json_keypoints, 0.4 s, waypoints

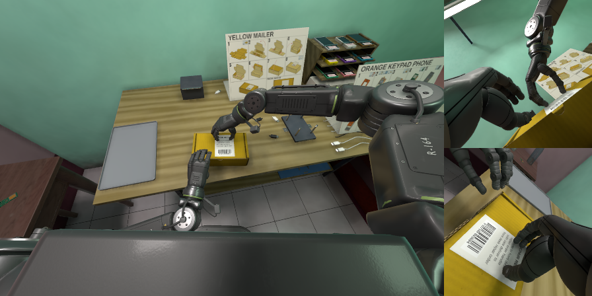R 476 -3 79, 0 1 -100, -1 100 1, 39, tips 12 14 104, 18 65 105, 4 67 105, -11 66 102, -23 68 92. L 373 53 99, 86 -14 -48, -48 8 -88, 22, tips 13 -22 104, 18 -56 105, 3 -57 105, -10 -57 102, -23 -59 92. Base. Head 1 57. Camera 123 1 555, 54 1 -84, 1 -100 0
{"right": {"points": [476.2, -4.4, 198.6, 476.1, -32.3, 78.3, 475.4, 26.7, 79.0], "thumb": [12.3, 14.3, 104.3], "index": [17.7, 65.3, 105.4], "middle": [3.7, 66.6, 105.4], "ring": [-10.6, 66.1, 101.6], "little": [-22.9, 67.8, 91.6]}, "left": {"points": [269.5, 70.4, 157.0, 363.3, 54.8, 80.9, 383.1, 51.5, 117.5], "thumb": [12.9, -22.3, 104.5], "index": [17.5, -56.3, 105.5], "middle": [3.4, -56.8, 105.5], "ring": [-10.2, -56.9, 102.4], "little": [-22.8, -58.5, 92.0]}, "base": [0.0, 0.0, 0.000], "head": [0.015, 0.997]}

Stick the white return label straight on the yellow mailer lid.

{"right": {"points": [445.5, -5.0, 197.8, 445.4, -32.9, 77.4, 444.6, 26.4, 78.3], "thumb": [12.3, 13.5, 104.2], "middle": [3.7, 65.7, 105.5], "ring": [-10.6, 66.2, 101.6], "little": [-22.9, 68.2, 91.7]}, "left": {"points": [309.7, 190.9, 179.5, 390.2, 163.6, 92.3, 413.5, 155.6, 126.5], "thumb": [12.7, -22.4, 104.3], "index": [17.5, -56.4, 105.5], "ring": [-10.1, -56.5, 102.5], "little": [-22.8, -58.7, 92.0]}, "base": [0.1, -0.1, 0.000], "head": [0.013, 0.997]}
